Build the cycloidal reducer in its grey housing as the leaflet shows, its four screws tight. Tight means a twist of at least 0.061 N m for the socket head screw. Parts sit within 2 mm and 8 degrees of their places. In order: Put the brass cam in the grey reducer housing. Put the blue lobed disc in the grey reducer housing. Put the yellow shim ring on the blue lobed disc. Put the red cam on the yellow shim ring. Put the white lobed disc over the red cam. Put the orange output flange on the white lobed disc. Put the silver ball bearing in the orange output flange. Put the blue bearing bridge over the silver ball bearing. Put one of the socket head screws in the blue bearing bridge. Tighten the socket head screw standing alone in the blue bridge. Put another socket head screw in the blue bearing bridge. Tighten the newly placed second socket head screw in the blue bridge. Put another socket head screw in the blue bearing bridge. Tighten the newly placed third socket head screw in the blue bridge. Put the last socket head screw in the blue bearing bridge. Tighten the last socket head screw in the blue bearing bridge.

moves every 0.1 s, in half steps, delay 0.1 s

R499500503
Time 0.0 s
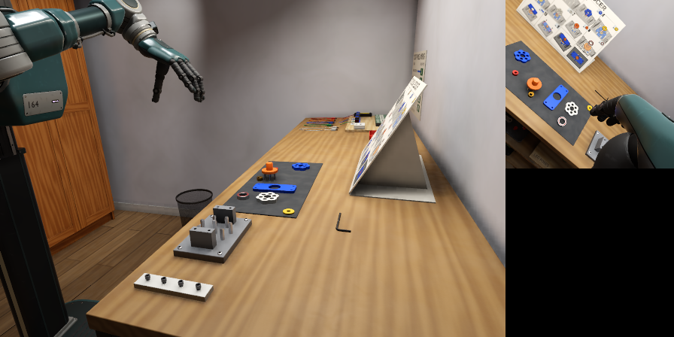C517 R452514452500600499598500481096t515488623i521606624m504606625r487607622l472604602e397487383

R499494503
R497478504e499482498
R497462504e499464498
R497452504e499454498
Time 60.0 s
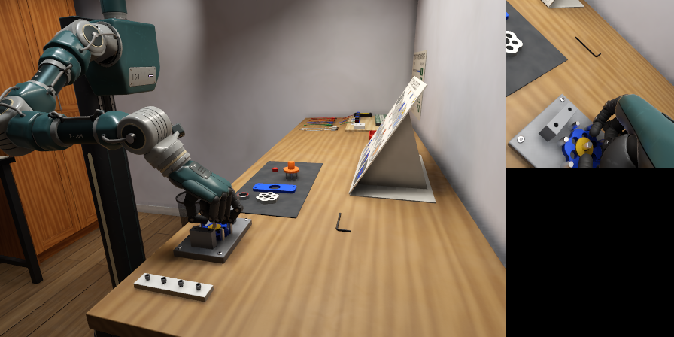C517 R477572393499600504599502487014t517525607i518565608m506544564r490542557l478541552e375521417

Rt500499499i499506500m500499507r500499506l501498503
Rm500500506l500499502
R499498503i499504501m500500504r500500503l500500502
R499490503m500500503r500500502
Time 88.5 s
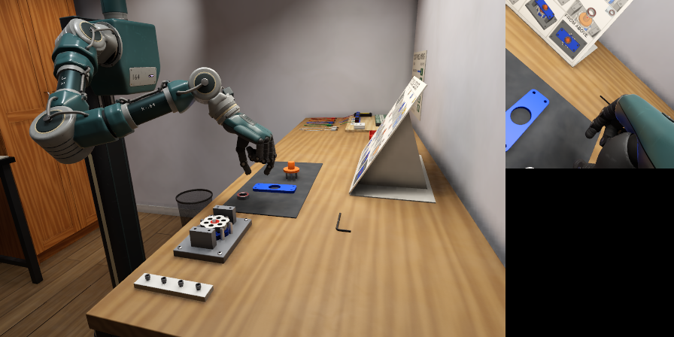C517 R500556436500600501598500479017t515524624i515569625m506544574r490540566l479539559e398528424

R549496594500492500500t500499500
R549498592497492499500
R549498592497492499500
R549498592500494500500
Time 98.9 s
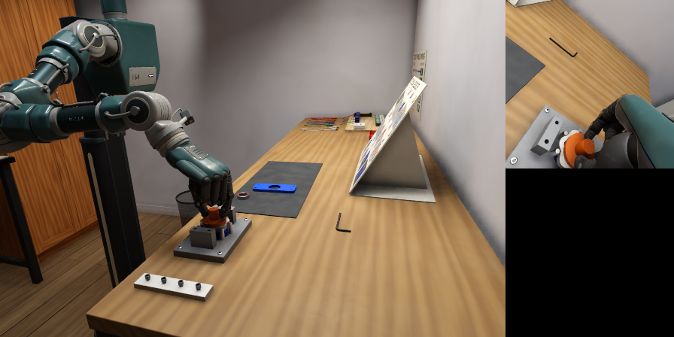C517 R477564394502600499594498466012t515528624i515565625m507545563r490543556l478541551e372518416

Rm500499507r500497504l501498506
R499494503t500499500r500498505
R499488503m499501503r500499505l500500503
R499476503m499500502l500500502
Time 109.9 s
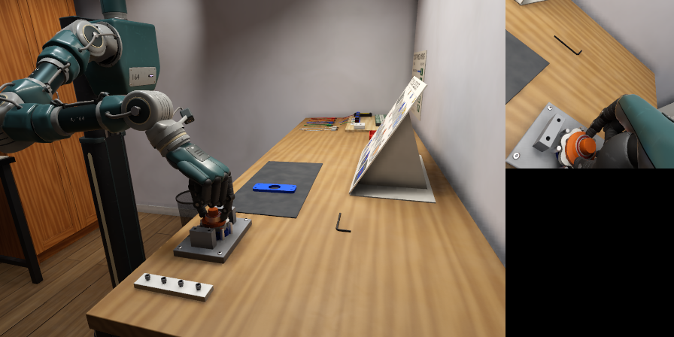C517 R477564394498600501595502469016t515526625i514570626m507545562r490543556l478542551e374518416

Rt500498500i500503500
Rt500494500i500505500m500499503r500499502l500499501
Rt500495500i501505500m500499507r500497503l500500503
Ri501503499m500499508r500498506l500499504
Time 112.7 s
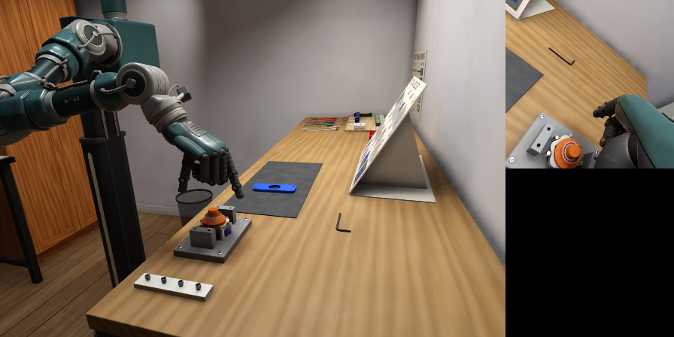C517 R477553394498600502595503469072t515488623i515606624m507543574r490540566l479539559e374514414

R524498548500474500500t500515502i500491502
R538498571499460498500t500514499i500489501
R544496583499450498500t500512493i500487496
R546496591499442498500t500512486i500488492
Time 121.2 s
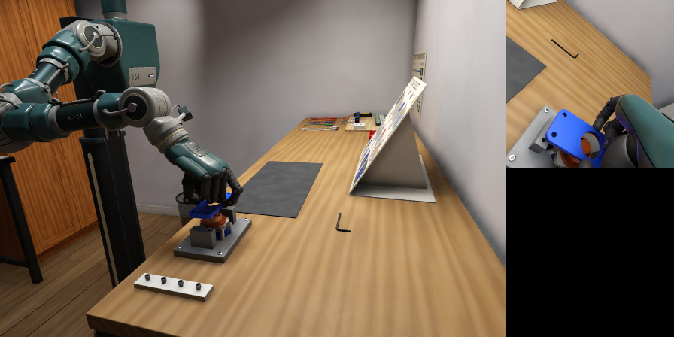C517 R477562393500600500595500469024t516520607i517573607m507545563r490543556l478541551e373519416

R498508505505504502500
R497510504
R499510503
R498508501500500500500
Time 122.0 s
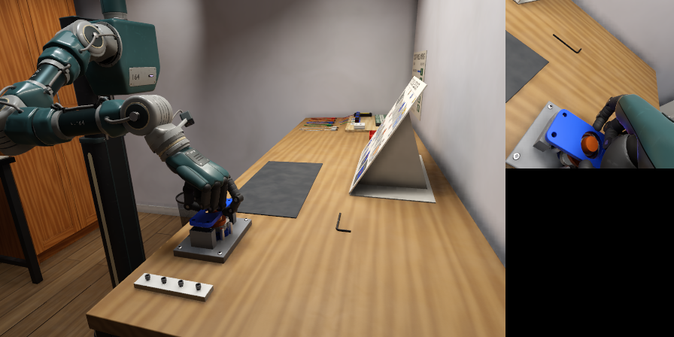C517 R477566393499600503594502467024t516520607i517573607m507545563r490543556l478541551e374520417

R500506504
R500508504
R499508503
R499508503
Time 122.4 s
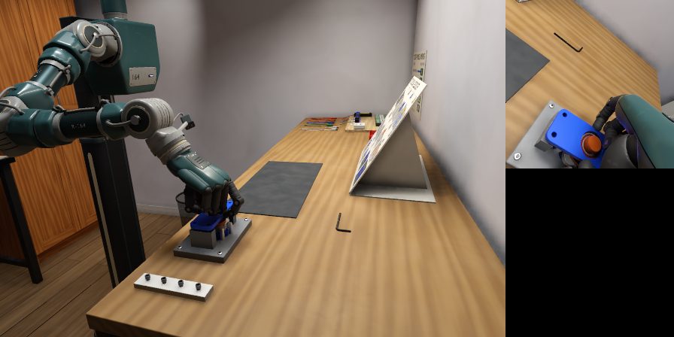C517 R477568394499600503594502467024t516520607i517573607m507545563r490543556l478541551e374521417

hold
R499498503
hold
Rt501507498
hold
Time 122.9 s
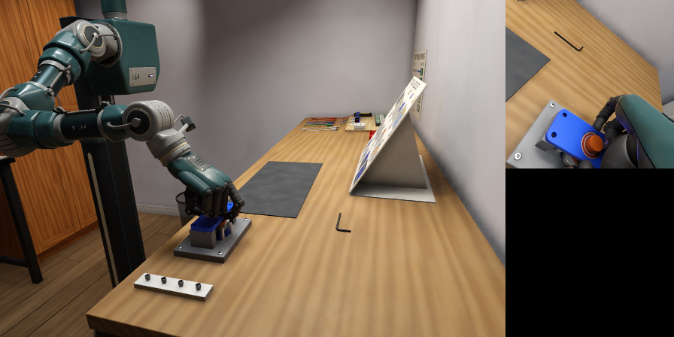C517 R477568394499600503594502467024t516520607i517573607m507545563r490543556l478541551e374521417

hold
hold
hold
R496498502
hold
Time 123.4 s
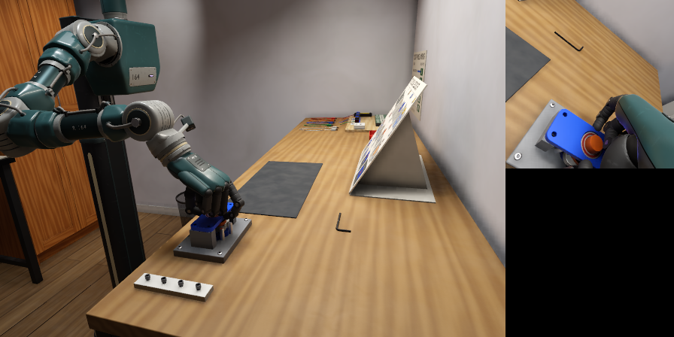C517 R477568394499600503595502467024t516520606i517573607m507545563r490543556l478541551e374521417

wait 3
R499498503500498500500
hold
R501498502500498500500
hold
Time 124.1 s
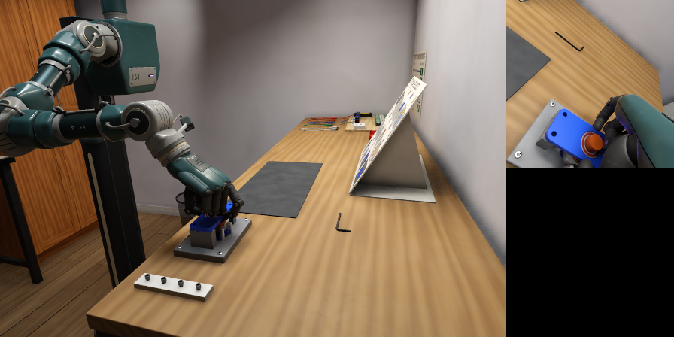C517 R477568394499600503595502468024t516520606i517573607m507545563r490543556l478541551e374521417

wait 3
Rt500503499i500496499
Rt500501500i500499500
Rt500499500i500501500
Rt499498500i500502500
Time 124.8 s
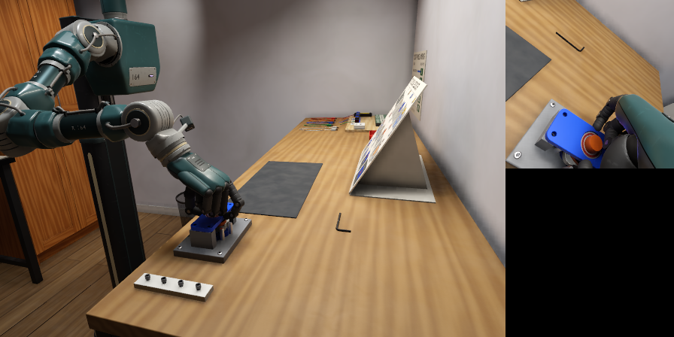C517 R477568393499600503595502469024t516520606i516574607m507545563r490543556l478541551e374521417

Rt498497500i500502500
Rt498497500i499503500
Rt500496502i499503502m500500501r500499501l500500501
Rm500499505r500498504l500499503
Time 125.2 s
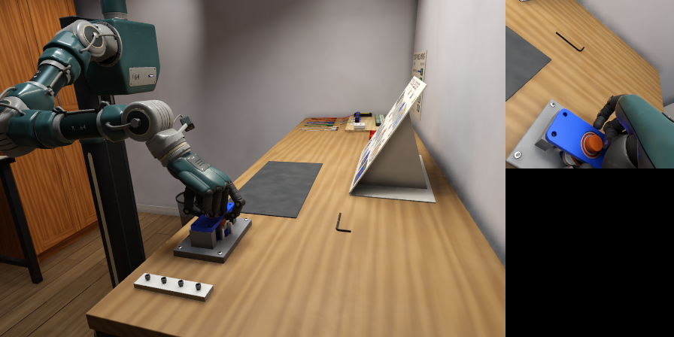C517 R477568393499600503595502469030t514516607i516577607m507545563r490543556l478541551e374521417

Ri500501501m500500506r500499503l501497504
Rm500500506r500499506l501498505
R499494503m500500506
R499486503l501499502
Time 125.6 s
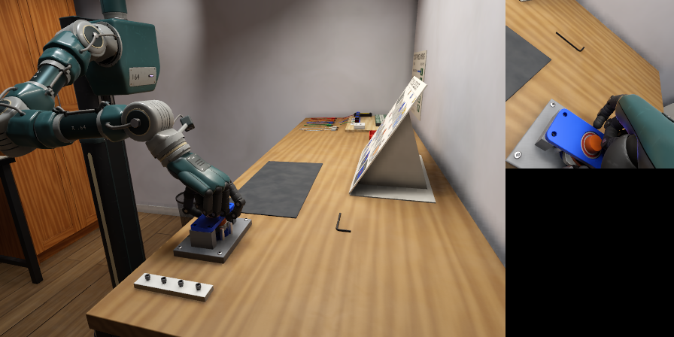C517 R477568394499600503595502469033t515514609i516579609m507544570r490541562l479539556e374521417

R499476503m500500503r500500502l500500502
R499466503r500500502l500500502
R499458503r500500502
R499454503
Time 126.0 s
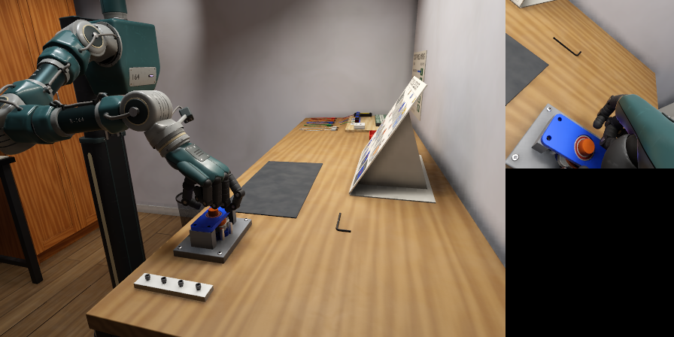C517 R477563393499600503595502469033t515514609i516579609m507544574r490541565l478539559e374519416

R498464501r500499501
R499482503l500500501
hold
hold
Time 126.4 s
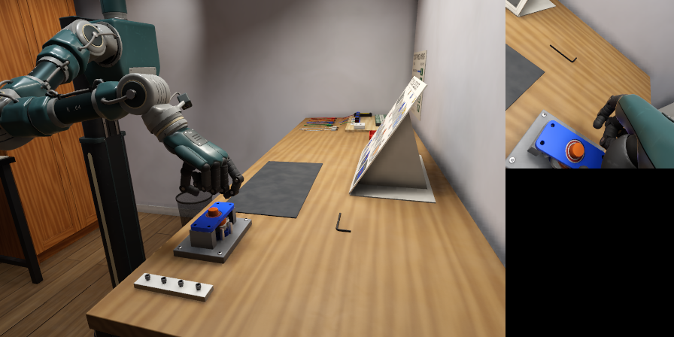C517 R477557393499600503595502469033t515514609i516579609m507544574r490540566l478539560e374517415

hold
R486500485496492497500t501506498i500495499
R472502463492482497500t502511498i501489499
R459504445487474497500t502511498
R452506437485468496500t501509499i501490499
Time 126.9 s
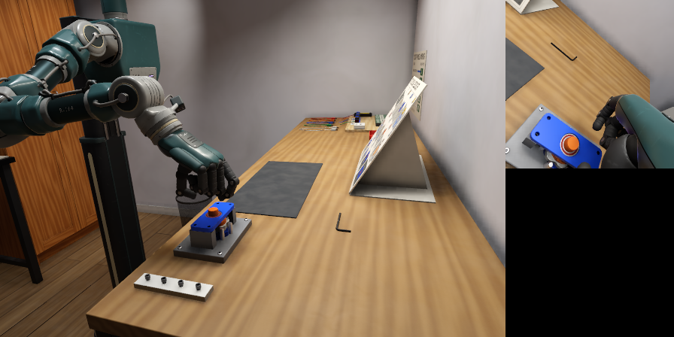C517 R474557389499600500597501475024t516520607i516573608m507544574r490540566l478539560e371515414

R450506431482464496500t501506500
R449506430480462496500i501495500
R449508430479460499500t500501500i500499500
R450512431480462501500t499497499i500497499m500500499r500500499l501501499
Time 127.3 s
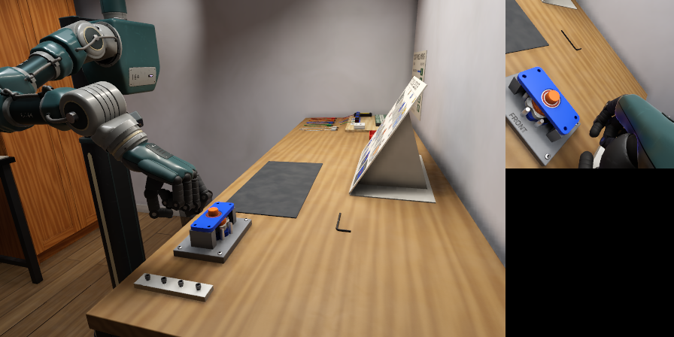C517 R464559374503599488600497501010t518529607i518564608m507544574r490540566l478539560e365509413

R459526445483466502500t500499500i500499500m499500500r500501500l501500500
R469538462485474501500t500501500r500500501
R484540481491484500500t500503499i500498499r500500499l500500499
R493532495496492500500t500502500i500500501m500500501r500499500l500501500
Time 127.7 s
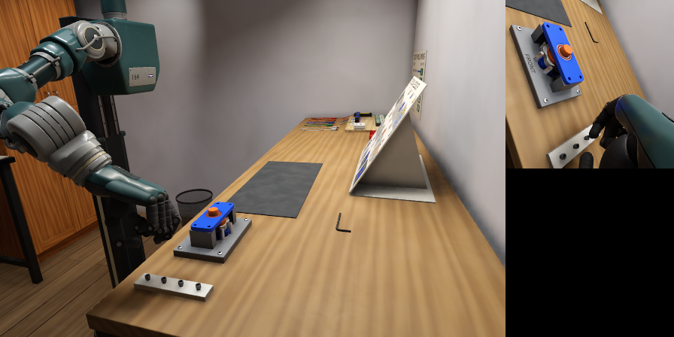C517 R455565360507597477597499526010t517529607i518562608m506544574r490540566l479539560e366511413

R499522503t500501500i500499500r499500500
R499510503t501504499i501496499m500500498r500500499l500500499
R499502503t500501500i500500499m501500500r500501500l500499500
Ri500502500m500500501r500500501
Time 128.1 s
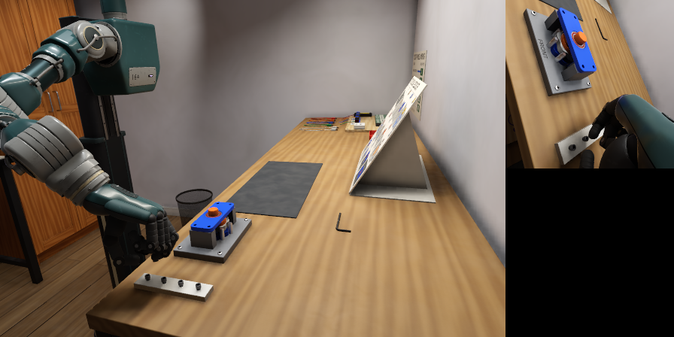C517 R455570359508597476596499529006t518531606i518561608m506544574r490540565l479540559e368514414

Rr500500501l500500501
hold
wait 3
R498496505
hold
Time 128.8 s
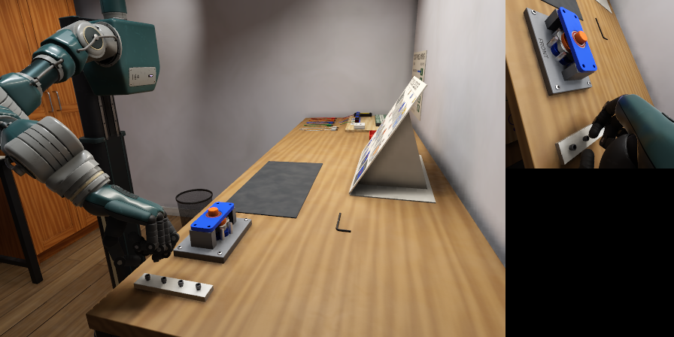C517 R455570359508597476596500529007t518532606i518562607m506544575r490540566l478539560e368514414

hold
hold
R497510504498500501500
R496520504
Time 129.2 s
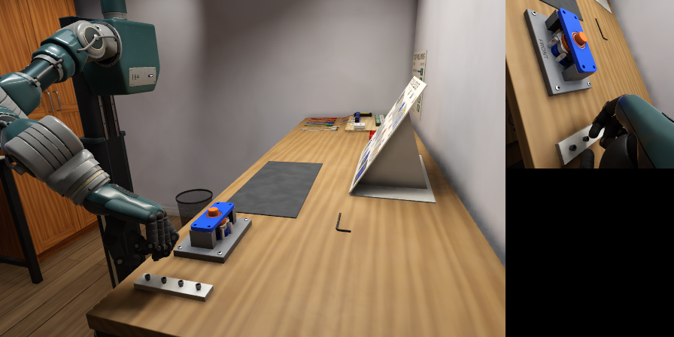C517 R455570359508597475596500529007t518532606i518562607m506544575r490540566l478539560e367514414

R496524504
R497518504
R499514503
R499510503
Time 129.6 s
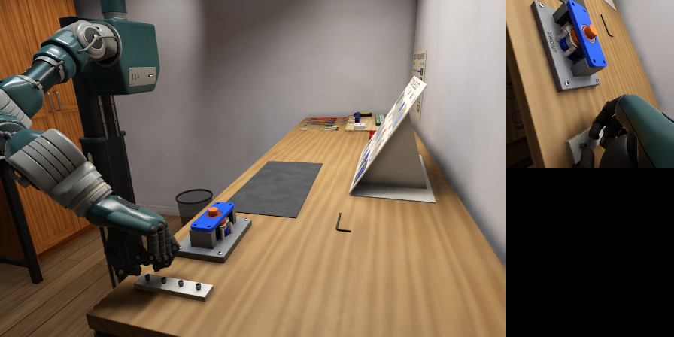C517 R454575360507597475596500529007t518532606i518562607m506544575r490540566l478539560e368516415

R499506503
hold
hold
hold
R497498504500502500500t500505500i500496500
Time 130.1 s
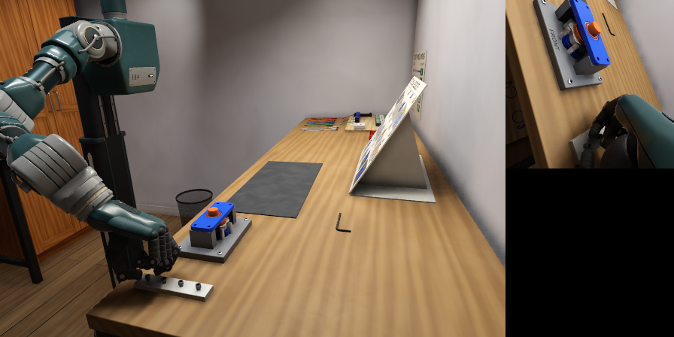C517 R454577360507597475596500529007t518532606i518562607m506544575r490540566l478539560e369517416

hold
R497498504i500495500
Ri500495500
Rt500501500i501495500
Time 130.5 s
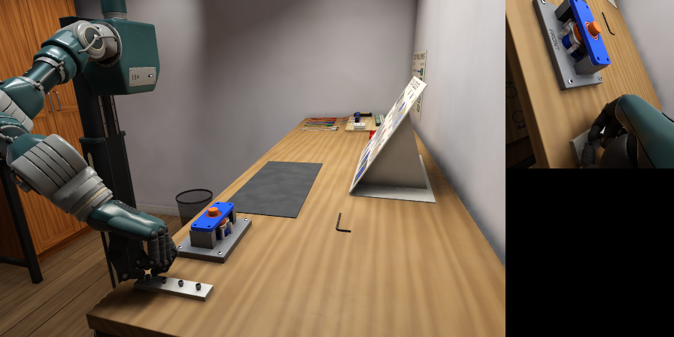C517 R454577360507597475596500528000t518536606i518558608m506543574r490540566l478539560e368517416

Rt500501500i501495500
Rt500498500i500499500
Rt500501498i500498498m500500499r500500499l501500499
Rt501504497i501497497m500500497r500500497l501500497
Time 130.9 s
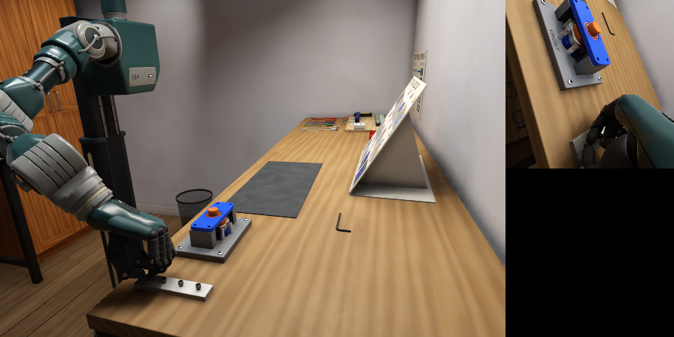C517 R454577360507597475596500528000t517536606i519555608m506543574r490540566l478539560e368517416

Rt501504498i501496498
Rm500500497r500500497l500500497
Rt500505498i500495498m500500497r500500497
Rm500500497l500501498
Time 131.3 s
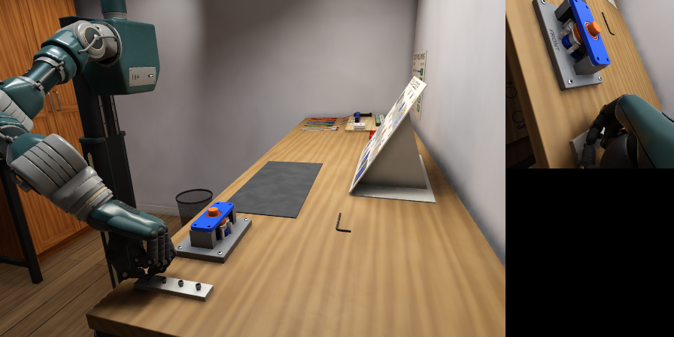C517 R454577360507597475596500528000t518536606i519554607m506544571r490540562l479539556e368517416

Rt501507497i501494497m500500497r500501497l501501498
hold
Rt501508496i501493496m500500497r500501498l500501498
hold
R499496503m500500497r500501498l500501498
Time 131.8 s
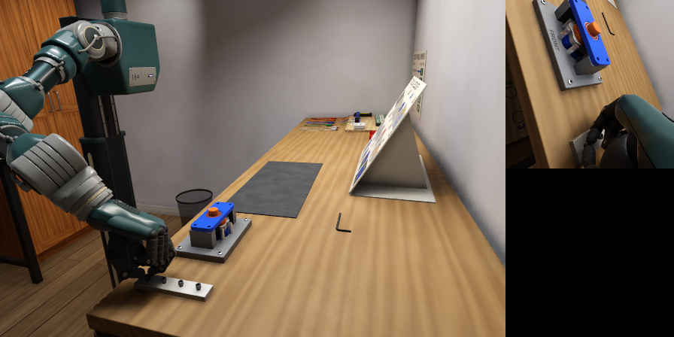C517 R454577360507597475596500528000t517536606i519554608m506544567r490541559l479540554e368517416

R499490503
R499484503
R499480503m500501499r499501499
R499466503505506502500
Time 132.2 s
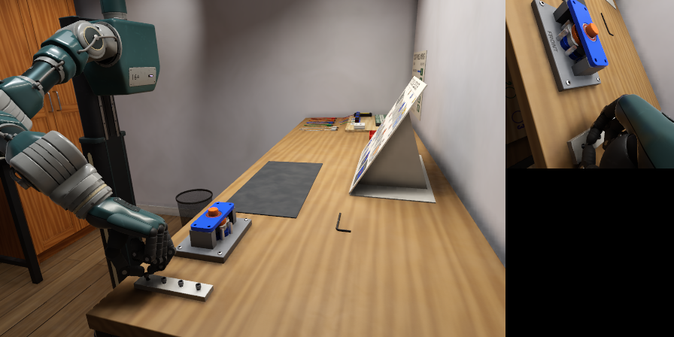C517 R454575360507597475596500528000t517536606i519554608m506544564r490542557l479541552e368516415

R499448503513512503500
R508432507514516502500
R520430517513516503500
R537442533513516503500
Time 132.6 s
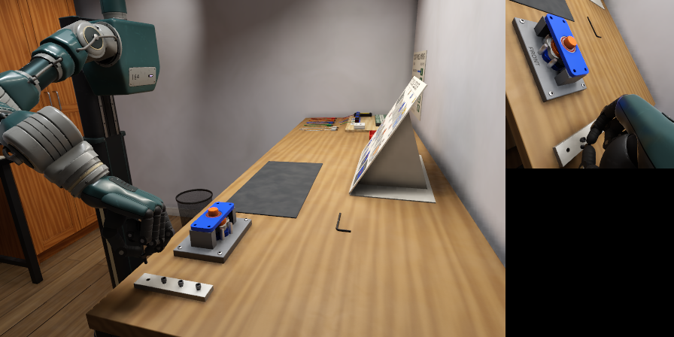C517 R455565360504598482598500521000t517536606i519554608m506545563r490542557l478541552e367512413

R550462546514516502500
R560480553514514502500
R561494554514514502500
R557502552514516502500
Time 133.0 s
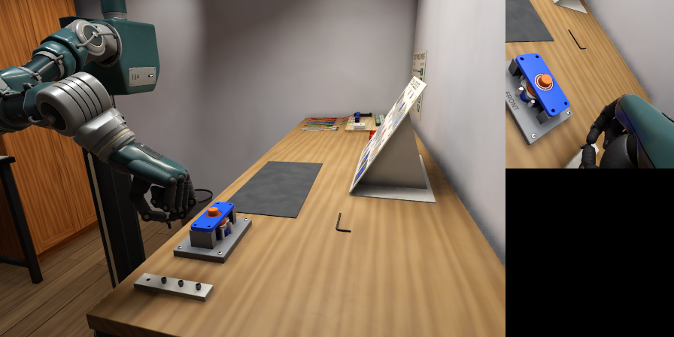C517 R465557369501600491600500509000t517536606i519554608m506545563r490542557l478541552e372511412

R549506545513514500500
R534512532508508498500
R519518520
R507514510
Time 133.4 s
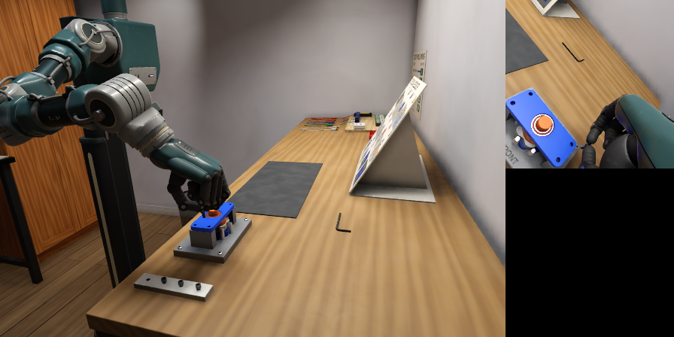C517 R476558378500600501600500500000t517536606i519554608m506545563r490542557l478541552e379515413

R500508504
hold
hold
R499500503
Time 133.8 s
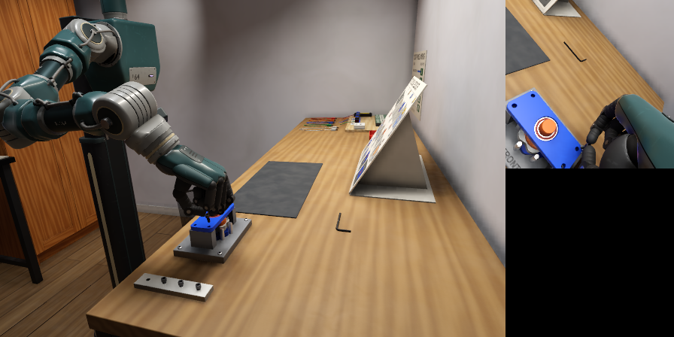C517 R477561379500600501600500500000t517536606i519554608m506545563r490542557l478541552e380516414

hold
hold
hold
R497500504
R497504504498502501500
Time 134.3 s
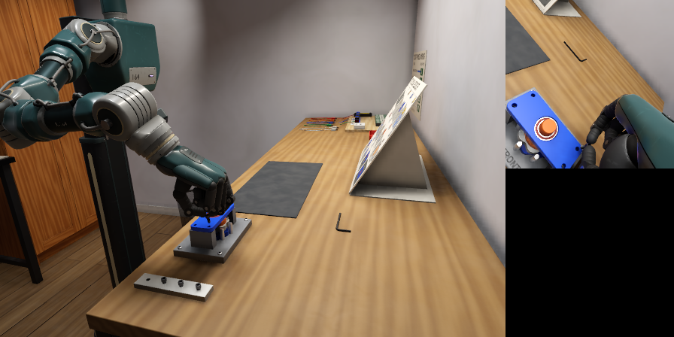C517 R477561379500600501600500500000t517536606i519554608m506545563r490542557l478541552e380516414

R497508504
R497508504
R499504503
R500502504
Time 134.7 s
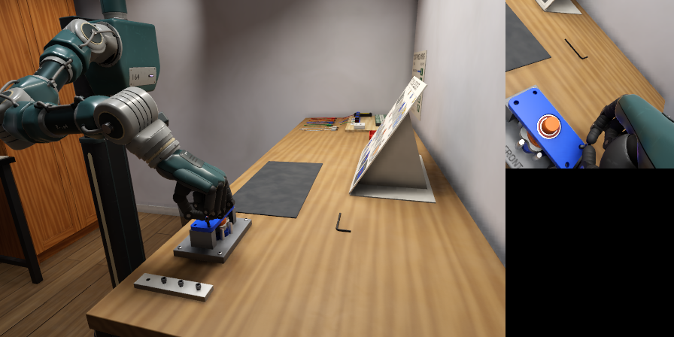C517 R477563379500600500600500499000t517536606i519554608m506545563r490542557l478541552e380517414

R500502504
R500504504
R499504503
hold
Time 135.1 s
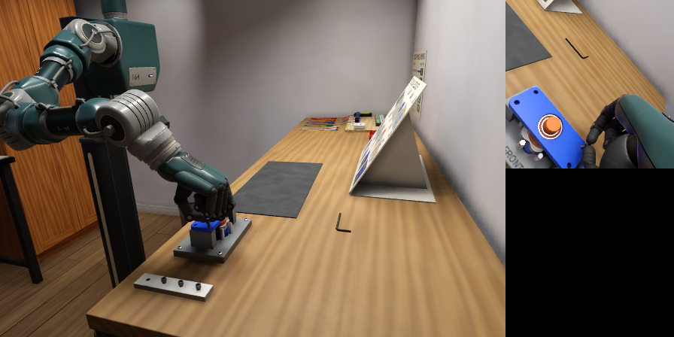C517 R477564380500600500600500499000t517536606i519554608m506545563r490542557l478541552e380517415

hold
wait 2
R498500505
R498502505
R498502505
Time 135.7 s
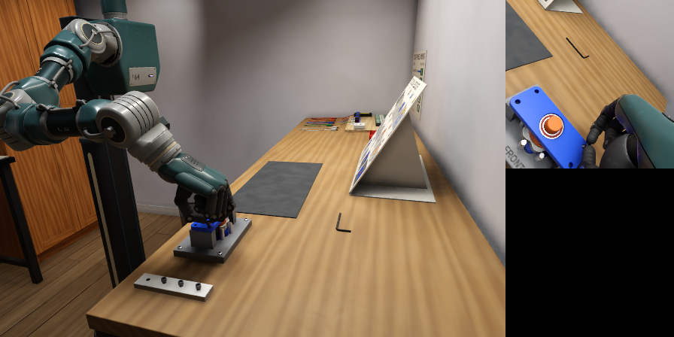C517 R477565380500600500600500499000t517536606i519554608m506545563r490542557l478541552e380517415

R498502505i501493497r500501499l500500499
R500502504t501505498
R499504503
Rt501506498i501495498
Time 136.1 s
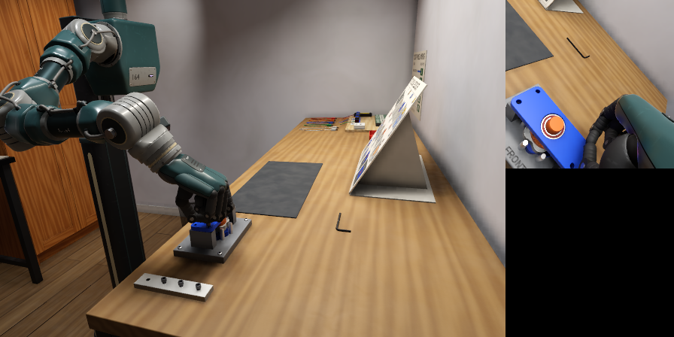C517 R477565380500600500600500499000t518539605i520550606m506545563r490543556l478542551e380518415

hold
hold
R499500503t501507497
hold
R499500503i501494497
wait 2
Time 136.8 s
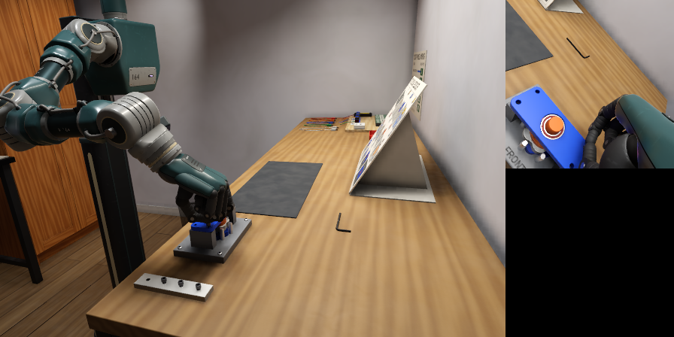C517 R477565380500600500600500499000t518540605i520550606m506545563r490543556l478542551e380518415

hold
R498502501
R499504503
R497506504
R497508504
R499510503
R499498503500500500500
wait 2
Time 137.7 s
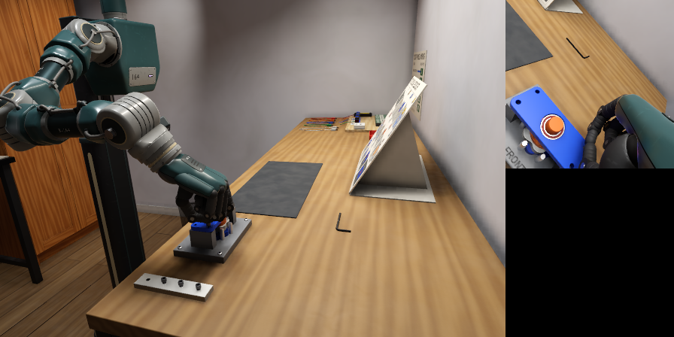C517 R477565380500600500600500499000t518539605i521550606m506545563r490543556l478542551e380518415

hold
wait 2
R497492504t501508497i500494497
R497486504t501506498i500496498m500501498r500501499l500501499
R499486503t500501500i499499500m500501499r500500499l500501500
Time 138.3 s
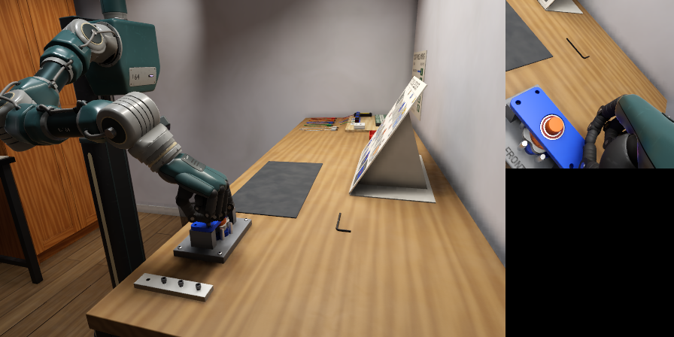C517 R477565380500600500600500499000t518540606i521550607m506545563r490543556l478542551e380517415

R499488503t500501499m500500502r500499502l501499502
R499492503i500499499m500499504r500498503l501498503
R499494503m500499504r500499503l501499503
Rm500499503r500499502
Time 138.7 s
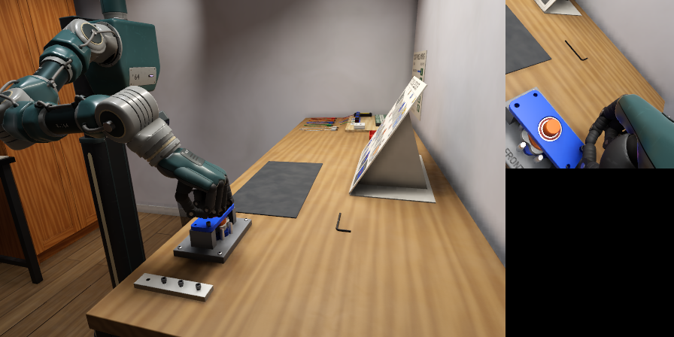C517 R477562380500600500600500499000t518539606i519551608m506545564r490542557l478541552e379517414

Rr500500502
Ri500499499m500500501l500500501
Rm500500501r500500501
R499498503500498500500
R496498502500484500500t500499500i500502500m500500502r500499501l501500501
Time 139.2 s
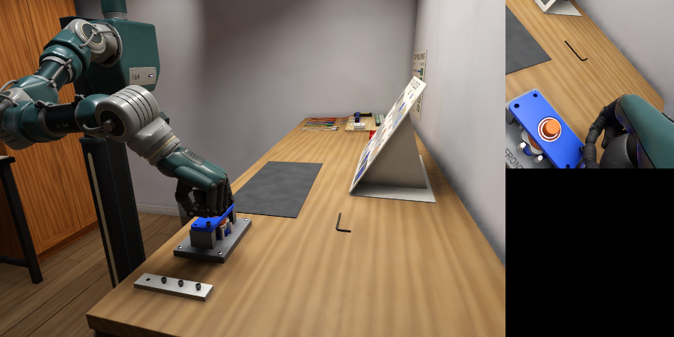C517 R477562380500600500600500499000t518539606i519551607m506544568r490542560l478541554e379517414

R496500502500470500500t500495500i499507500m500500502r500500502l500500502
R499502503500464500500t500493501i499510501m500500502r500501503
R500502504500462500500i499508501m500500502r500501503l500500502
R500500504500462500500t500497500m500500502r500500502
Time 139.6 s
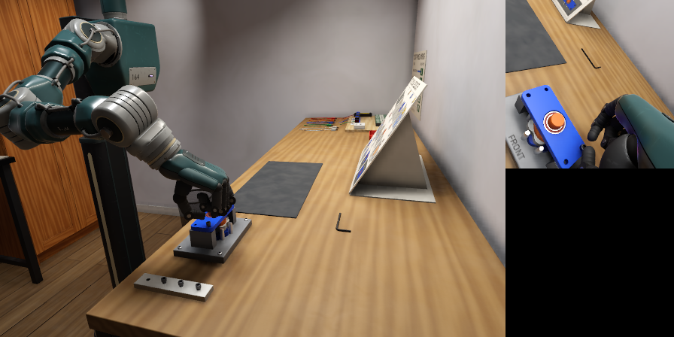C517 R477563380500600500598500521003t517534606i519560608m506544570r490542563l478541556e383517414

R500500504500464500500m500500504l500500501
R499502503500464500500r500499501l500500501
R500504504500466500500
R500506504500478500500i500499499r500499501
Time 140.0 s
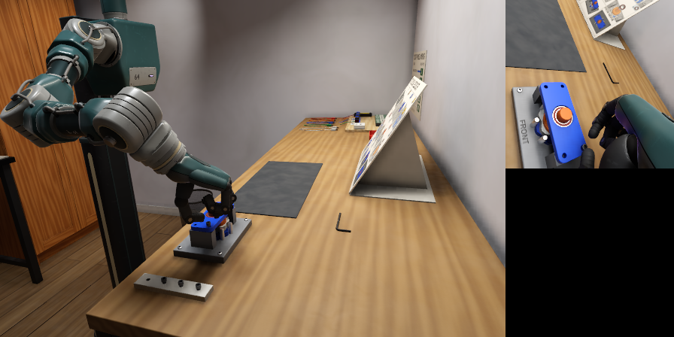C517 R477564380500600500588500547006t517532606i518562608m506544574r490541565l478541558e391516415

R497508504r500499501l501499501
R497506504i500499500
R499504503
R499504503l500499501
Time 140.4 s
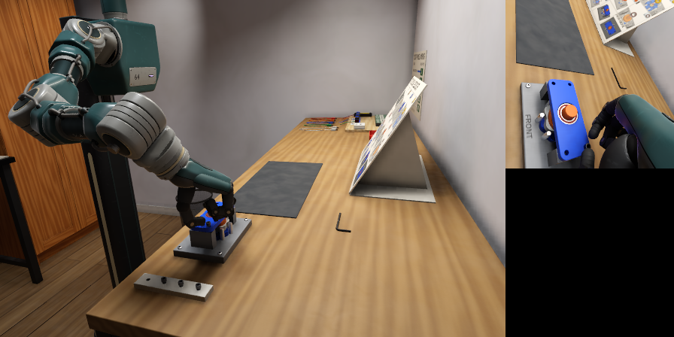C517 R477565381500600500585500553005t517532606i518561608m506544574r490540566l479540559e395516415

R499502503
hold
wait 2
R497496504497500499500
hold
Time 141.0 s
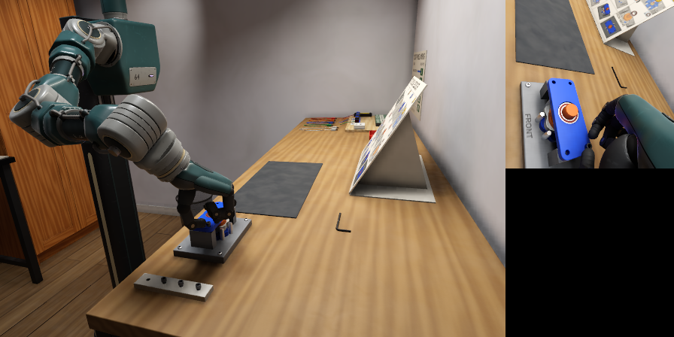C517 R477566381500600500585500552005t517532606i518561608m506544574r490540566l478539560e395516415

hold
hold
R499498503t500502500i500497500
Rt500505500i500495500
Ri500495500
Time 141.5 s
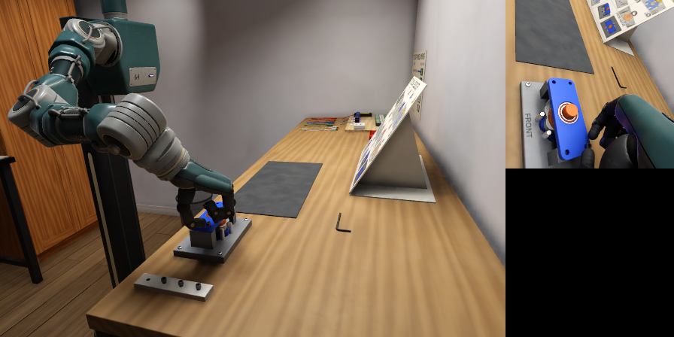C517 R477566380500600499585500552003t518533606i518560608m506544574r490540566l478539560e394516415

Rt500501500i501495500
Rt500497500i501495500
Rt500498500i500499499
Rt500502499i500498498m500500499r500500499l500500499
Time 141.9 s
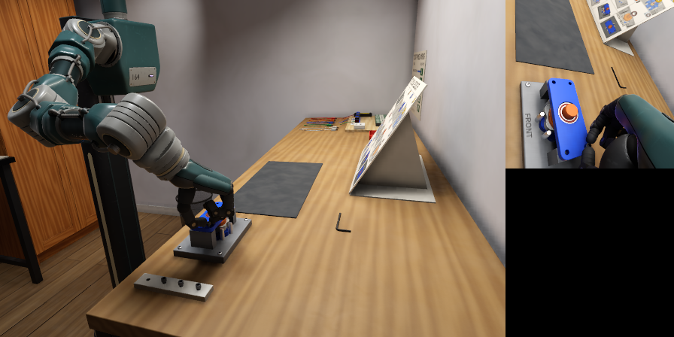C517 R477566381500600499585500552000t517534606i519554609m506544574r490540566l478539560e394516415

Rm500500497r500500497l501500497
hold
Ri500498499m500500497r500500497l501501497
Rt500502499i500497499m500500497r500500497
